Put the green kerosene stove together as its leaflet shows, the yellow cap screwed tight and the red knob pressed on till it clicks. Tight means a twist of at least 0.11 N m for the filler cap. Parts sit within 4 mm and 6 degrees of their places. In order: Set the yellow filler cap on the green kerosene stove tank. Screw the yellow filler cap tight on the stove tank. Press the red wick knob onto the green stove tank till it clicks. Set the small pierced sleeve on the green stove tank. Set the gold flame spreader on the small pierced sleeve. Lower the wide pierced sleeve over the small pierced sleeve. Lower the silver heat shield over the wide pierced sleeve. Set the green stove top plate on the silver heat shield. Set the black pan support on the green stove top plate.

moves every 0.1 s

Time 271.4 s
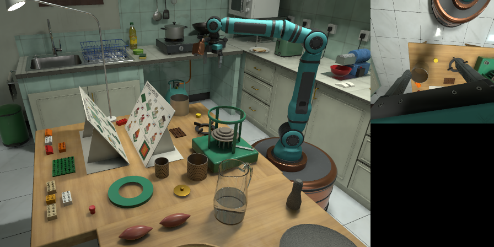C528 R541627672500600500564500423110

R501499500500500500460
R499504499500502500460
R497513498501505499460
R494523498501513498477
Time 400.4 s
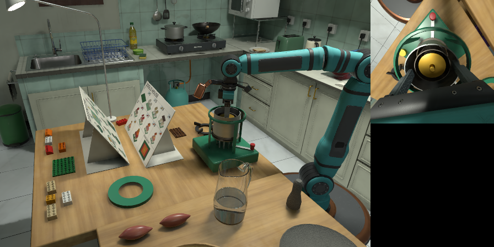C528 R548651551500600500484500401095

R501512500
R501507500
hold
hold
hold
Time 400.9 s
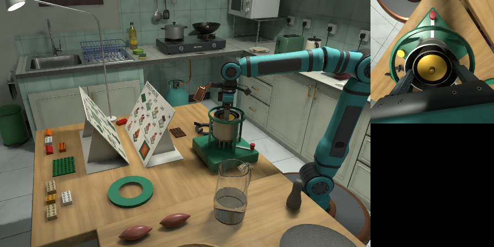C528 R548653551500600500484500401095

R501500500500500500497
hold
hold
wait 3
R502488500
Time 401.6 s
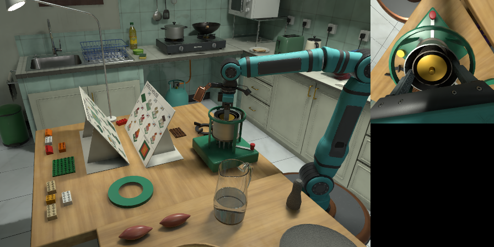C528 R548653551500600500484500401092

R501477500
R499467497
R494464493
R484466482
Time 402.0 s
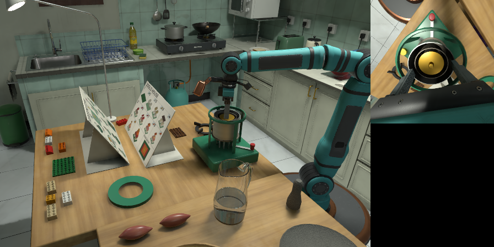C528 R548647550500600500484500401092

R472470472
R458478460
R447487452500500500476
R440497448
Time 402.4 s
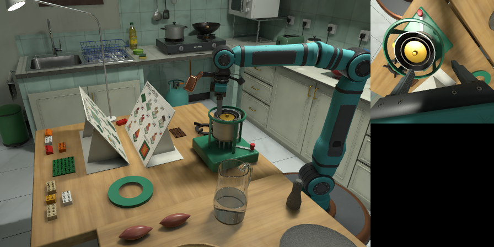C528 R535637539500600500484500401091

R436505448
R434511450
R433517453
R432522456
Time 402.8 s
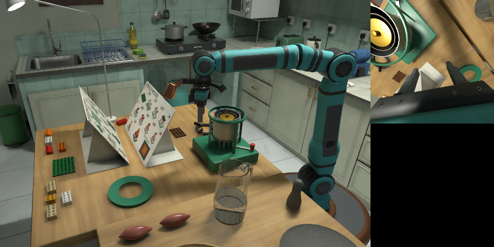C528 R514640523501600501484501401068

R431527459
R431531463
R431534467
R431538472
